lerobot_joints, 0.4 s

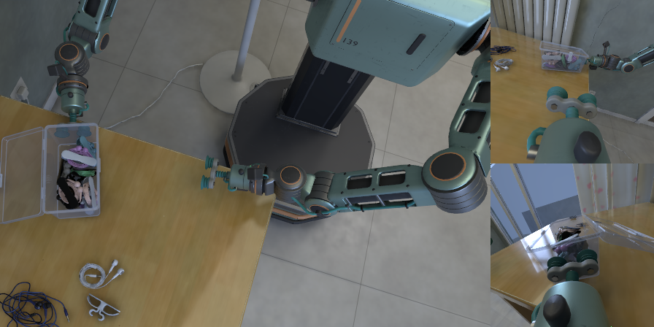R joints 155 97 -31 81 -52 -31 88, 456 -591 47, 92 39 -8, 39 -92 1, 0. L joints 90 -9 45 84 -31 10 96, 462 -278 87, 11 -97 -22, -99 -11 0, 40. Torso joints 597. Camera 828 -226 1075, -39 3 -92, -27 95 14
{"right_j1.pos": 155.2, "right_j2.pos": 96.8, "right_j3.pos": -31.3, "right_j4.pos": 81.2, "right_j5.pos": -51.7, "right_j6.pos": -30.5, "right_j7.pos": 87.9, "right_grip.pos": 0, "left_j1.pos": 89.8, "left_j2.pos": -9.1, "left_j3.pos": 45.4, "left_j4.pos": 84.1, "left_j5.pos": -30.9, "left_j6.pos": 9.9, "left_j7.pos": 96.1, "left_grip.pos": 100, "t1.pos": 597.5}

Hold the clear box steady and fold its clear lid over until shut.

{"right_j1.pos": 154.8, "right_j2.pos": 96.3, "right_j3.pos": -31.5, "right_j4.pos": 82.1, "right_j5.pos": -52.0, "right_j6.pos": -29.5, "right_j7.pos": 87.7, "right_grip.pos": 0, "left_j1.pos": 89.8, "left_j2.pos": -9.0, "left_j3.pos": 45.4, "left_j4.pos": 84.2, "left_j5.pos": -30.9, "left_j6.pos": 9.9, "left_j7.pos": 96.1, "left_grip.pos": 100, "t1.pos": 597.6}
